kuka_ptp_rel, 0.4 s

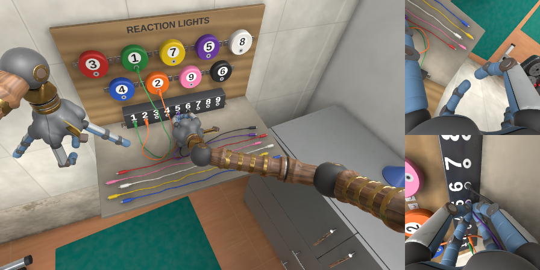R joints 24 44 -86 84 -25 -60 -54, 890 -5 39, 95 0 -33, -23 71 -67, 1, tips 0 -10 179, 10 1 180, 0 11 180, -11 2 180. L joints 61 84 -82 101 86 -98 29, 677 366 234, 0 0 -100, -98 18 0, 19, tips 0 19 163, 145 0 158, 0 -19 162, -146 0 158. Torso joints 395. Base. Camera 169 184 821, 60 -24 -77, -33 -94 4

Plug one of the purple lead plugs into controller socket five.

R: PTP_REL {A1 -0.26, A2 0.99, A3 -0.42, A4 -0.86, A5 0.69, A6 0.36, A7 0.76}
R: GRIP(0.0)
L: PTP_REL {A1 -0.08, A2 0.04, A3 0.03, A4 -0.12, A5 0.04, A6 -0.03, A7 -0.04}
L: GRIP(18.8)
